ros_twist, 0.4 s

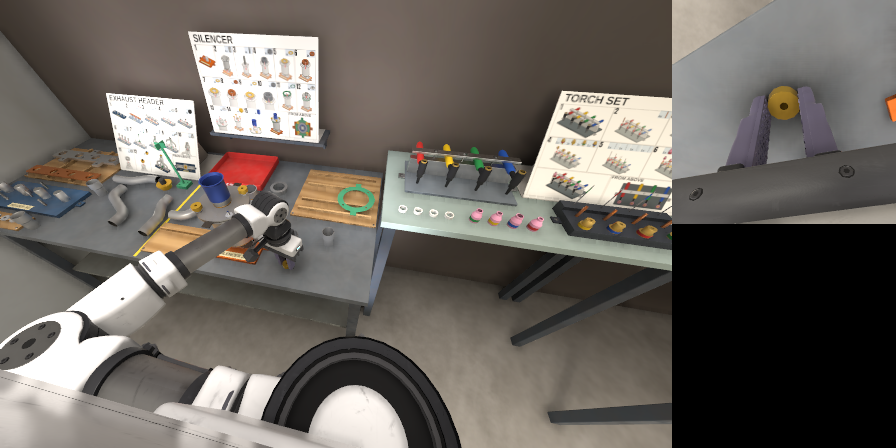R 576 232 22, 0 -1 -100, 26 97 -1, 25. Base. Head 11 49. Camera 247 16 609, 65 13 -75, 20 -98 0

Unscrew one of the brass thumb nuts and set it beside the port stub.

twist: {linear: {x: 0.000, y: 0.001, z: 0.000}, angular: {x: 0.00, y: 0.00, z: -0.01}}
gripper: {position: 0.040}
cmd_vel: {linear: {x: 0.000, y: 0.000}, angular: {z: 0.000}}
head: {pan: 0.00, tilt: 0.00}
